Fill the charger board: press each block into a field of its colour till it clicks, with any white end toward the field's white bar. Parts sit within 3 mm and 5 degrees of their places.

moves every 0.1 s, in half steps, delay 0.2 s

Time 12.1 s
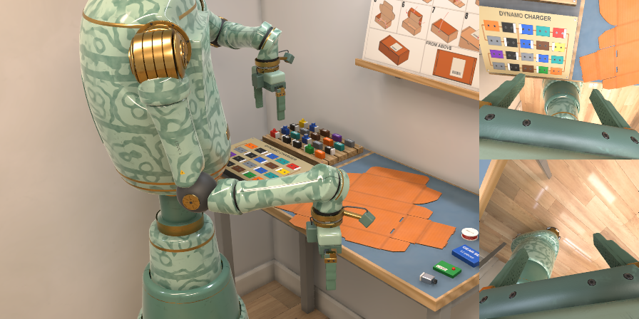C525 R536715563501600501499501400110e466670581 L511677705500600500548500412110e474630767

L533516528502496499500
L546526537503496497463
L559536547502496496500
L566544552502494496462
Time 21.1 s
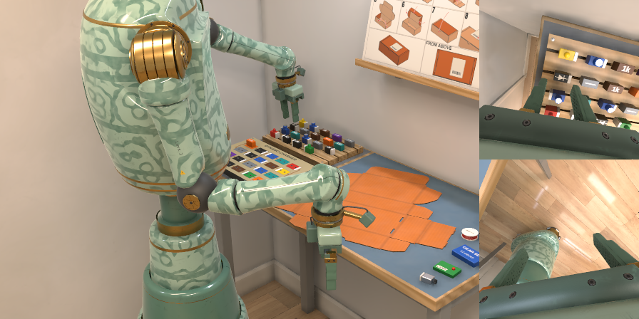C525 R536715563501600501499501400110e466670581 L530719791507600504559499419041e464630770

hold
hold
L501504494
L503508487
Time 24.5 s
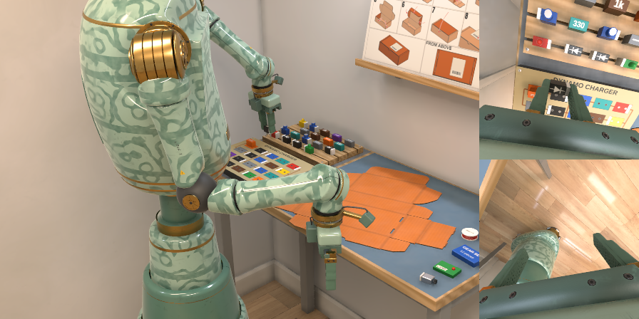C525 R536715563501600501499501400110e466670581 L507715760507600506560501420031e452613777

L489518486
L496506495
hold
hold
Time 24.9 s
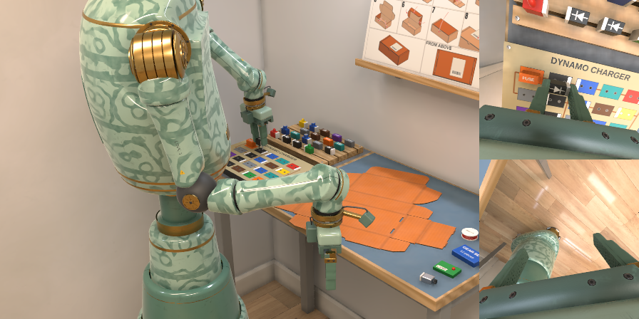C525 R536715563501600501499501400110e466670581 L502721753507600506560500420031e448620774

L500504500
L500508497
L500512497
L500516500
L501520502
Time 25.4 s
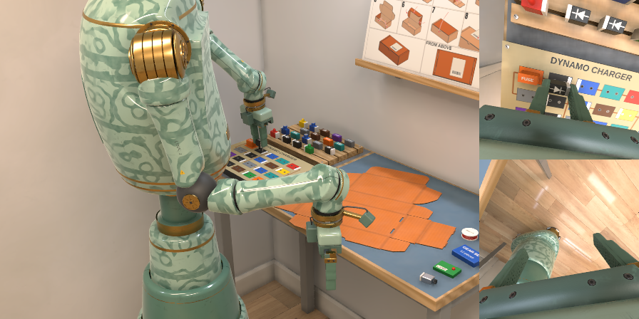C525 R536715563501600501499501400110e466670581 L502722752507600506560500420031e447621774

L498524501
L498524501
L498526501
L498512501
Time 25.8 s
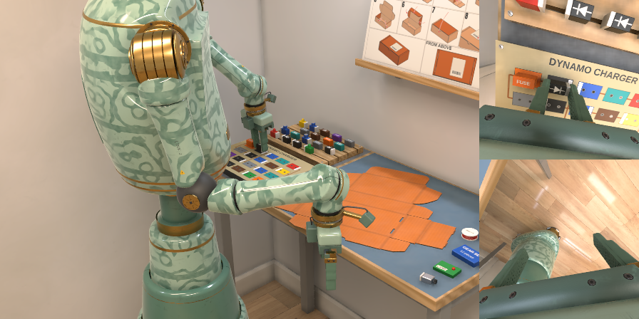C525 R536715563501600501499501400110e466670581 L502726752507600506560500420031e447625772

L498498501
L498494501498500501500
L500494500
hold
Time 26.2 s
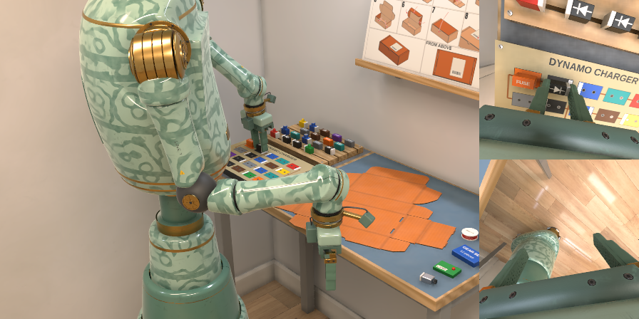C525 R536715563501600501499501400110e466670581 L502726752507600506560500420031e446625772

hold
L500494500498500501510
hold
hold
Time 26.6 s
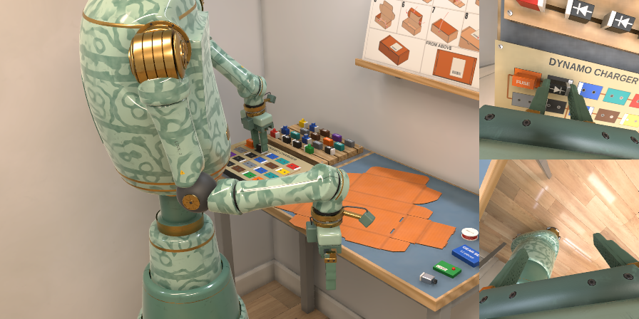C525 R536715563501600501499501400110e466670581 L502726752507600506560500420031e447625772

hold
L498498501
L500486503
L505472506
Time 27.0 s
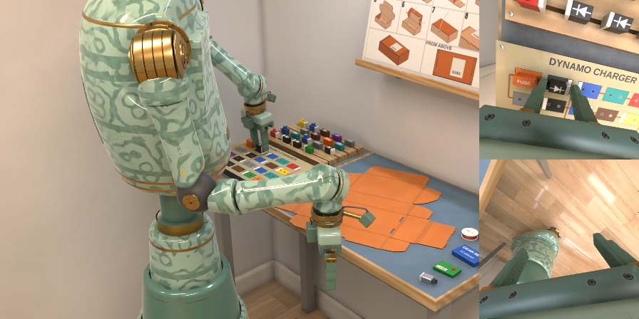C525 R536715563501600501499501400110e466670581 L502726752507600505560500420041e447625772

L516464523
L527466543
L539478561
L547492570
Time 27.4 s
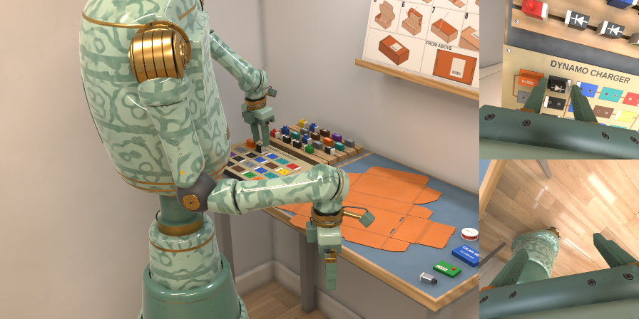C525 R536715563501600501499501400110e466670581 L503721755507600505560500420041e449619775

L550498578
L549500576502500499500
L548502575
L542506571
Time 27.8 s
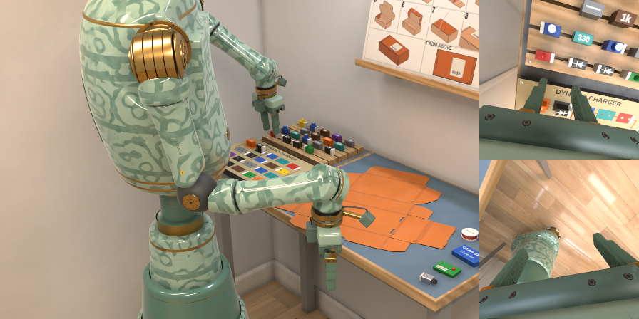C525 R536715563501600501499501400110e466670581 L513718769506600505560500420041e454617776

L532508552
L521508532
L510504515
hold
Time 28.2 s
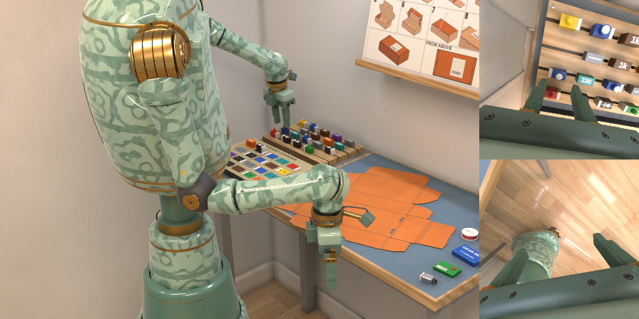C525 R536715563501600501499501400110e466670581 L522719783507600505560500420041e458625773

hold
hold
L500510503
L500520503
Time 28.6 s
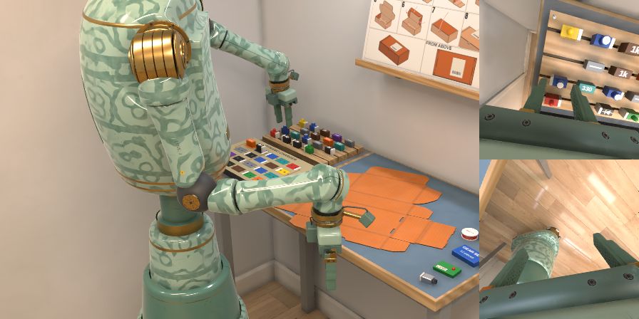C525 R536715563501600501499501400110e466670581 L523720785507600505560500420041e459626772

L500526503
L501526502
L500522500
L500516500
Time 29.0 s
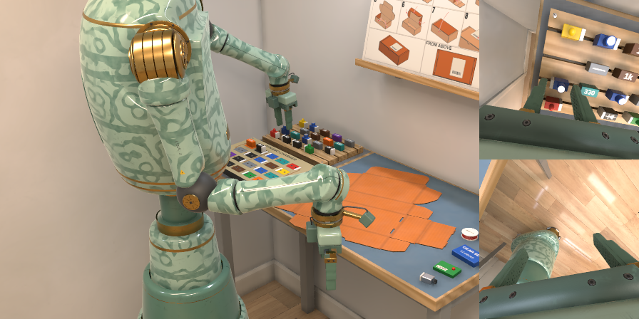C525 R536715563501600501499501400110e466670581 L523724785507600505559500420041e459630770

hold
hold
hold
L499500498500500500460
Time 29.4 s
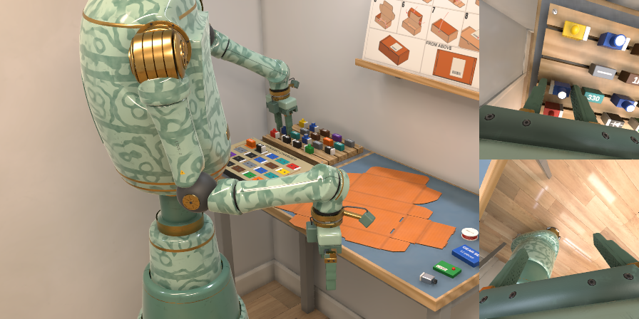C525 R536715563501600501499501400110e466670581 L523728785507600505559500420041e460633768

hold
hold
hold
L500492500
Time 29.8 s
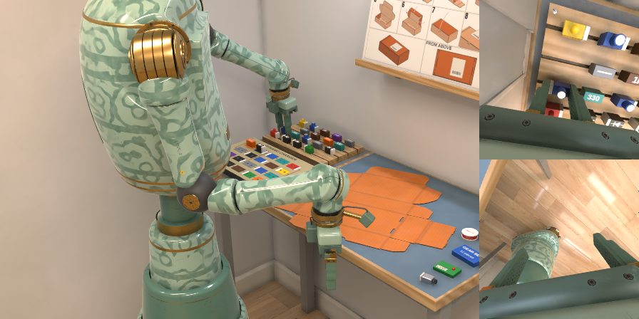C525 R536715563501600501499501400110e466670581 L523727785507600505559500420031e460633768

L500480500
L499464498
L498450494
L494452477
L484472451
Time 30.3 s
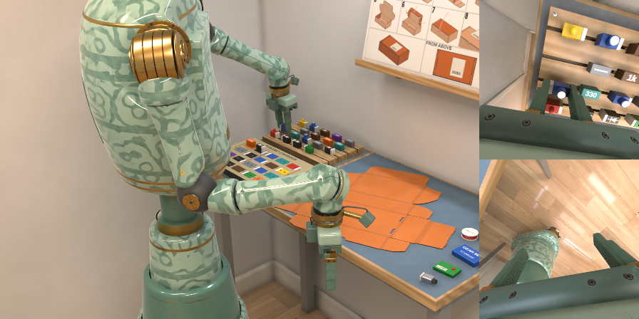C525 R536715563501600501499501400110e466670581 L523724785507600505559500420031e459629770

L478488428
L472496409e484488505
L469500399
L467502396
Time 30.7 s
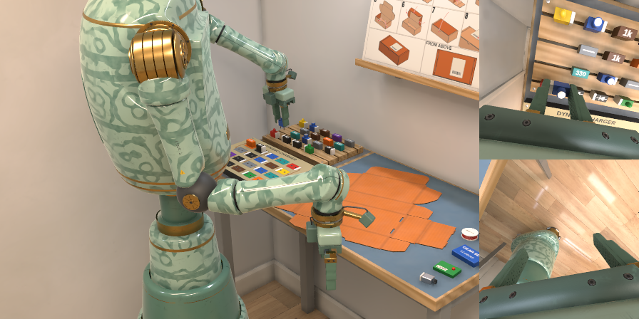C525 R536715563501600501499501400110e466670581 L520717776507600506560500420031e456621774

L469506399
L470514403
L476520419
L482522443
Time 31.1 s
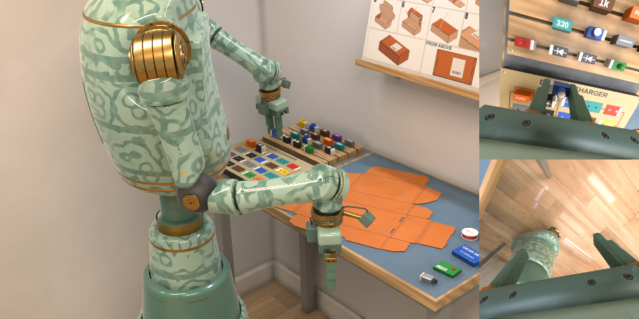C525 R536715563501600501499501400110e466670581 L514717755507600506560500420031e453622774

L490518469498500501500
L496508488
hold
L500500500
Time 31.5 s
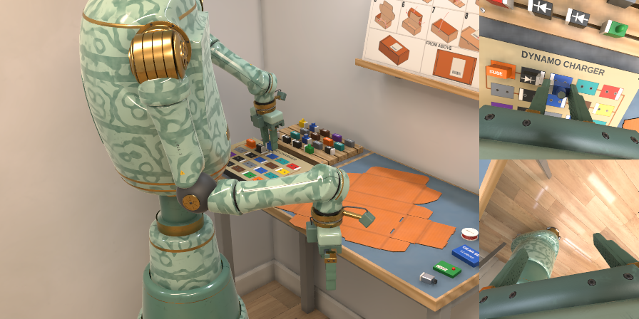C525 R536715563501600501499501400110e466670581 L510721742507600506560500420031e451630770

hold
L500502500
L502506499
L502510499
L502514499
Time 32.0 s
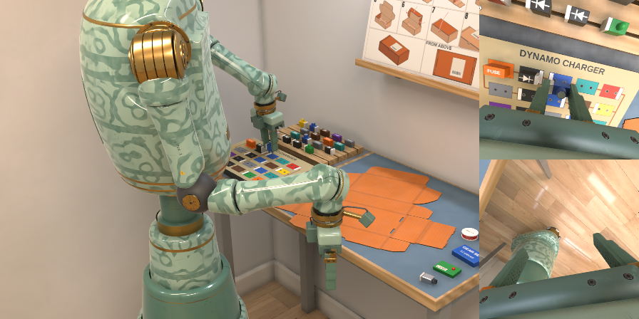C525 R536715563501600501499501400110e466670581 L510722741507600505560500420031e451631770

L500518500
L500522500
L500524500
L500524500
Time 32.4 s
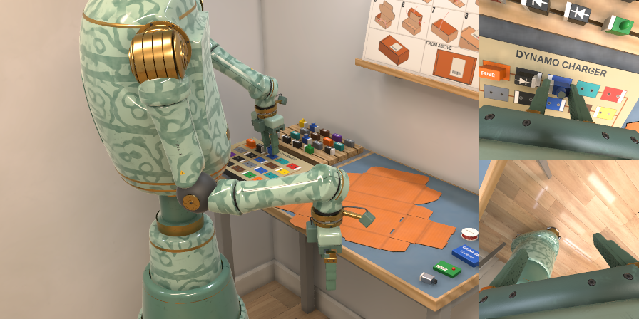C525 R536715563501600501499501400110e466670581 L510725741507600505560500420031e451633768

L498518501
L498502501
L497494500
hold
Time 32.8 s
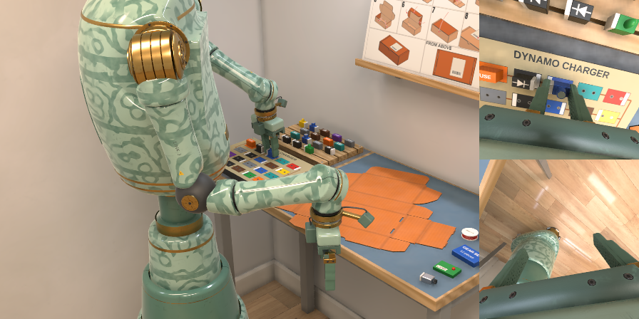C525 R535715563501600501499501400110e466670581 L510726741507600506560500420031e451635767

L500492500500500500500
hold
hold
L500492500500500500510
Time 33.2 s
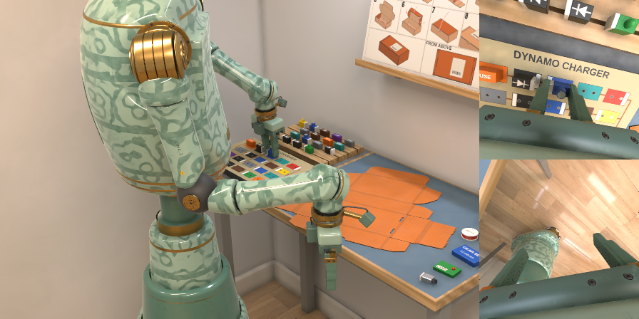C525 R536715563501600501499501400110e466670581 L510726741507600506560500420031e451635767

hold
hold
hold
L498494501
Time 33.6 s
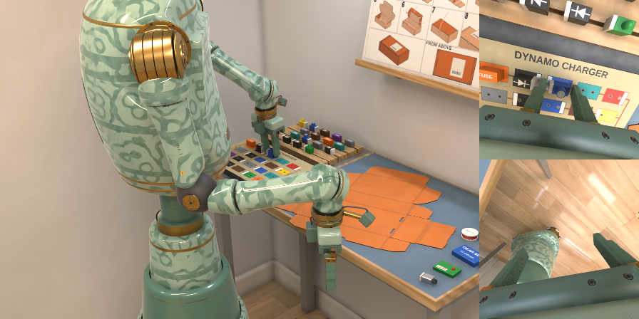C525 R536715563501600501499501400110e466670581 L510725741507600506560500420041e451634768

L500480503
L510468515
L522464534
L533472553
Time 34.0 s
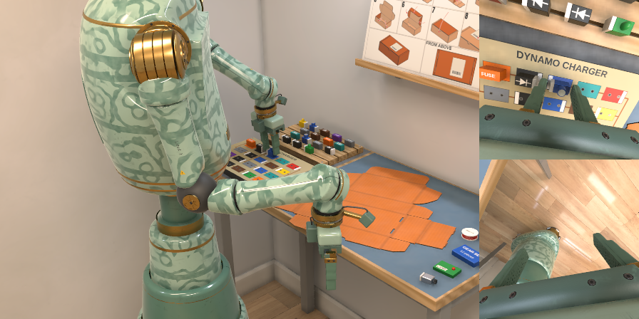C525 R536715563501600501499501400110e466670581 L510724742507600505560500420041e451632769

L541486567
L546496576
L549498579
L547500577
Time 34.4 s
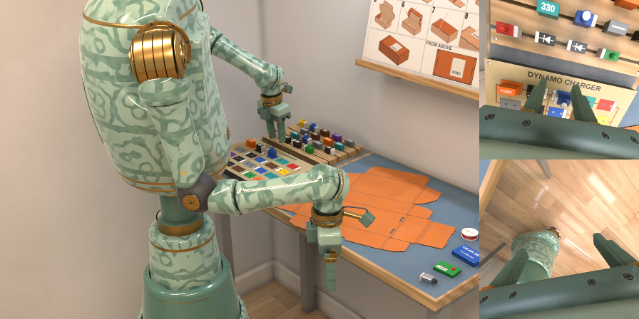C525 R536715563501600501499501400110e466670581 L517718752507600505560500420041e455626772

L546504573
L538506562
L525508544
L515506524502500499500
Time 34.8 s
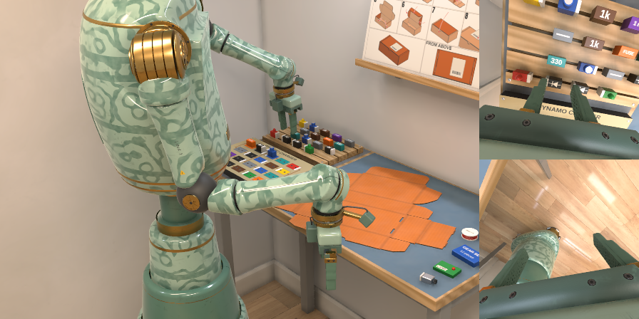C525 R536715563501600501499501400110e466670581 L527719768507600505559500420041e460629771

hold
hold
hold
L500508500
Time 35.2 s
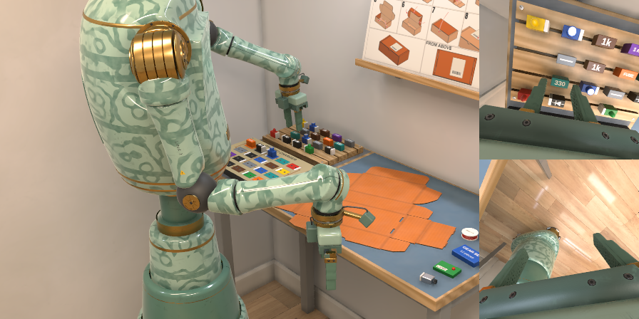C525 R536715563501600501499501400110e466670581 L531720775507600505559500419041e463631769

L502518499
L502524499
L500526497
L500522500
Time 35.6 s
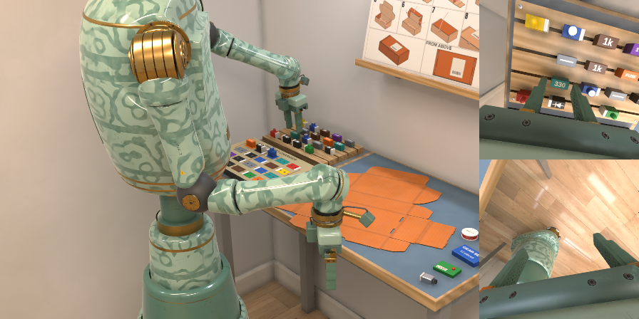C525 R536715563501600501499501400110e466670581 L531722775507600505559500420041e463633768

L500514500
L500506500
hold
hold
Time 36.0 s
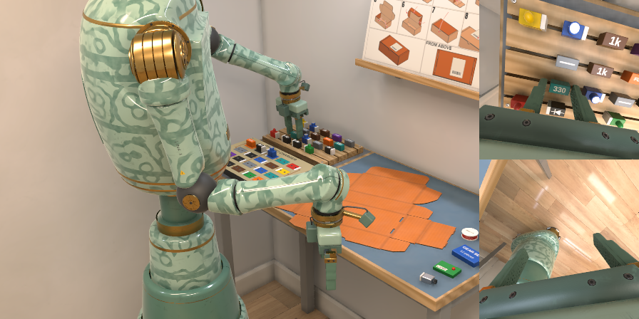C525 R536715563501600501499501400110e466670581 L531727774507600505559500419041e464636766

L500498500500500500460
hold
hold
hold
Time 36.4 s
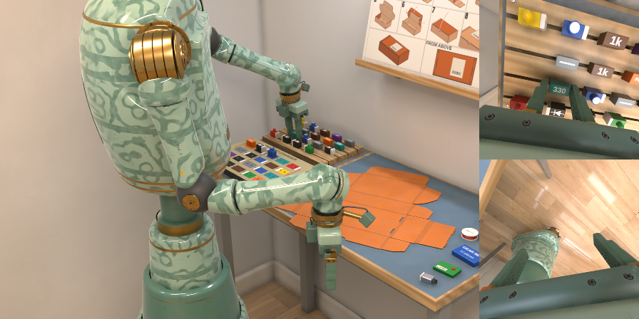C525 R536715563501600501499501400110e466670581 L531727774507600505559500419031e464636766

L500498500
L500486500
L499472498
L496456495
L494450487
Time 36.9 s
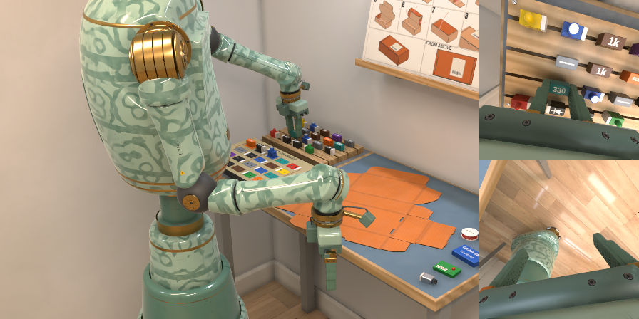C525 R536715563501600501499501400110e466670581 L531725774507600505559500419031e464636766

L489464465e483476514
L482484440e484492505
L474494418
L469498404
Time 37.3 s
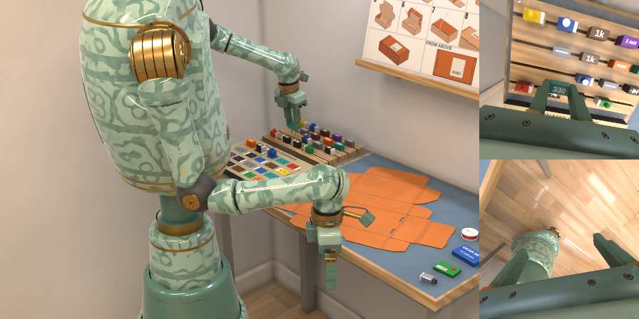C525 R536715563501600501499501400110e466670581 L530717769507600506559500420031e461629770

L469502399
L468504397
L469510402
L472520409
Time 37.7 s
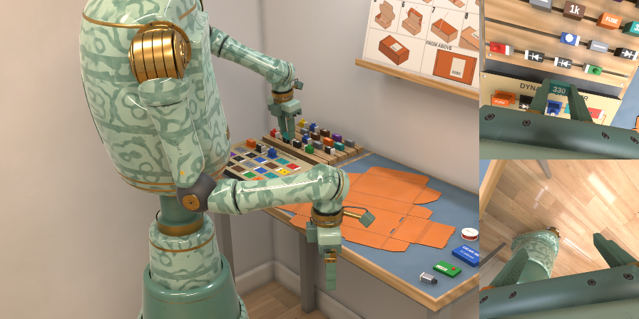C525 R536715563501600501499501400110e466670581 L524716749507600506560500420031e458630770

L480524431
L487520456
L494512479
hold
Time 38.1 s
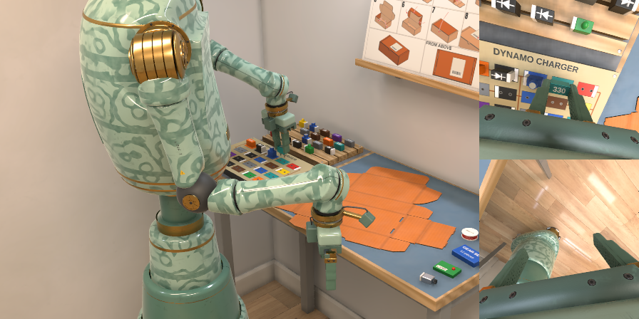C525 R536715563501600501499501400110e466670581 L519720732507600506559500420031e457638765

hold
hold
L500504500
L502508499
L502512499
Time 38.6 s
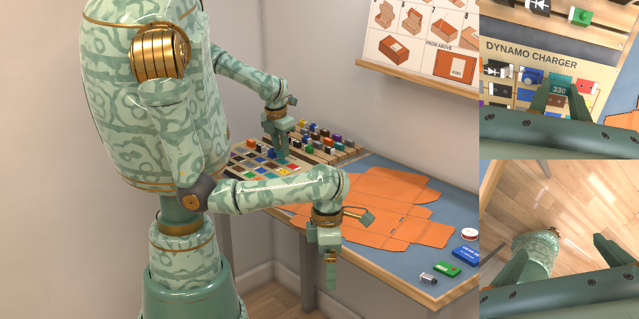C525 R536715563501600501499501400110e466670581 L518721730507600505559500420031e457640764

L500516500
L500520500
L500522500
L501524502
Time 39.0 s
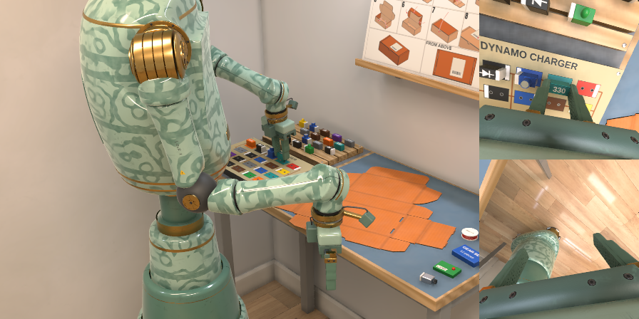C525 R536715563501600501499501400110e466670581 L518725730507600505559500420031e457642762

L500528503
L500516503
L498500501
L498496501
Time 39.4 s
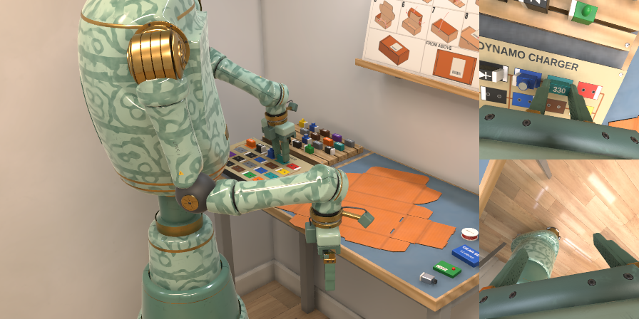C525 R535715563501600501499501400110e466670581 L518726730508600506559500419031e457643761

hold
hold
hold
L501496502498500501510
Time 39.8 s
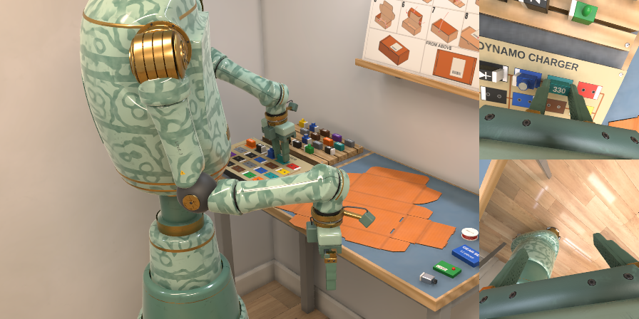C525 R536715563501600501499501400110e466670581 L518726730508600506559500420031e457643762

hold
L500496500
L499484498
L498472501
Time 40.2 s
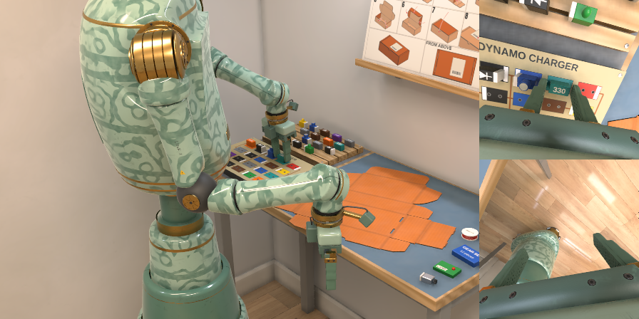C525 R536715563501600501499501400110e466670581 L518725730507600505559500420041e457642762

L497466513
L497468531
L494480556
L493492580
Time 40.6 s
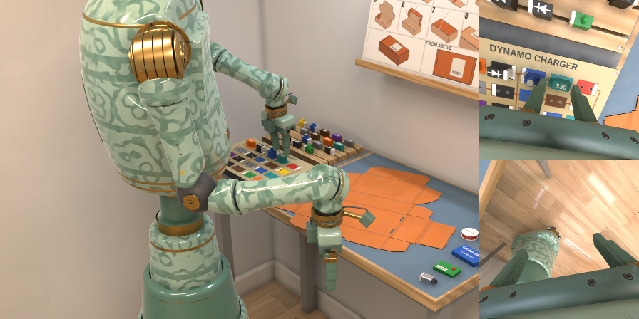C525 R536715563501600501499501400110e466670581 L518720732507600505559500420041e457639764

L493498596e487448529
L492498602
L491498600
L492500602502500499500
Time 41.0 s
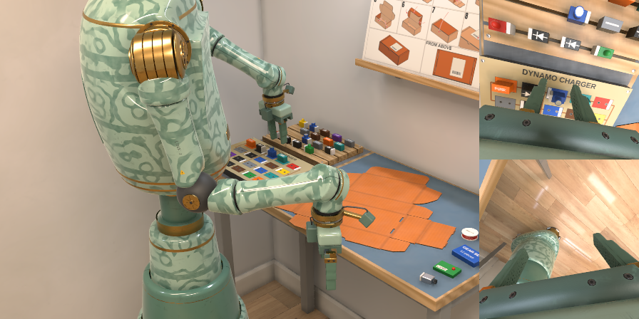C525 R536715563501600501499501400110e466670581 L517718750507600505560500420041e455628771

L493504596
L495506592
L494508569
L497508547
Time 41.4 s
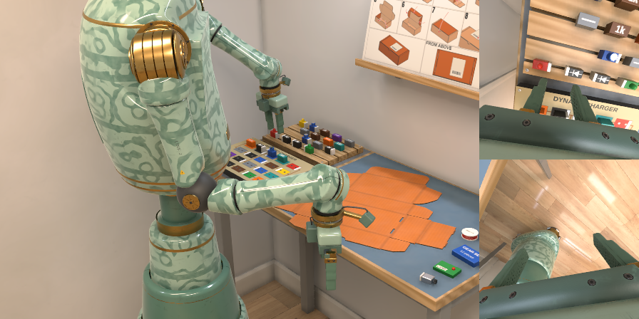C525 R536715563501600501499501400110e466670581 L515719771507600505560500420041e454619775

L499504521
L499500506
hold
hold
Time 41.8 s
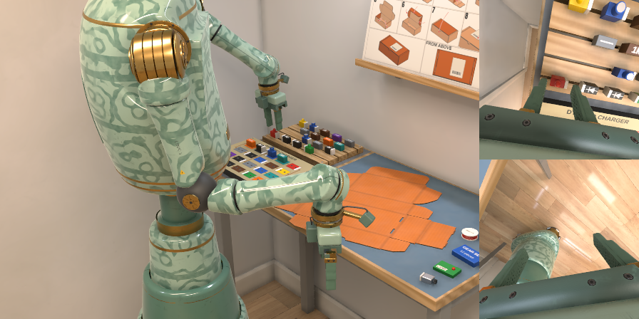C525 R536715563501600501499501400110e466670581 L514720780507600505559500420041e455618775

L500508500
L500518500
L500526500
L500528500
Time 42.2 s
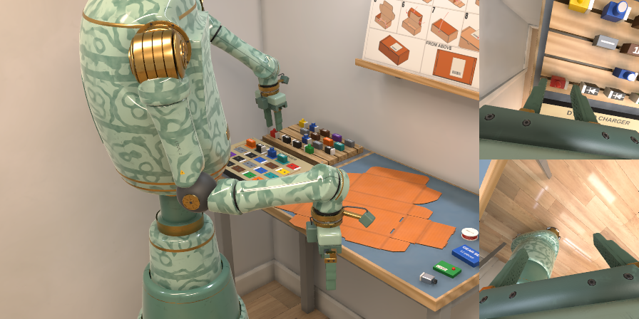C525 R536715563501600501499501400110e466670581 L514721780507600505560500420041e455619775

L500522500
L500512500
L499506498
hold
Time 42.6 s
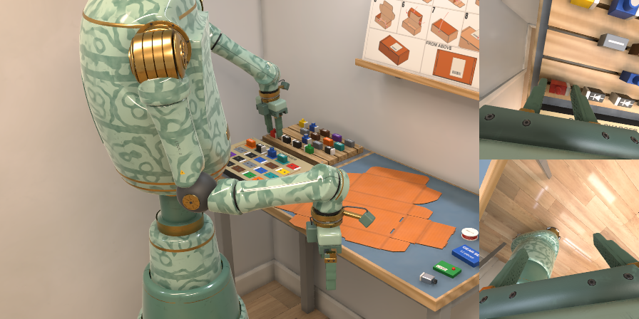C525 R536715563501600501499501400110e466670581 L514727780507600505559500420041e455626772

L500500500
L500500500500500500460
hold
hold
hold
